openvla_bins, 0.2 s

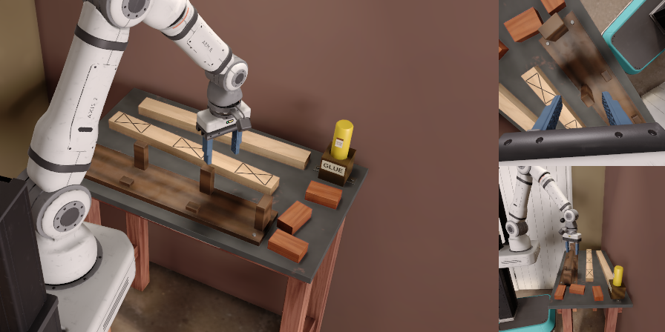R -62 -30 1665, -7 75 66, -83 32 -45, 62. Camera 1259, 7 -74 -67

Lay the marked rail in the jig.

114 119 160 130 112 112 143
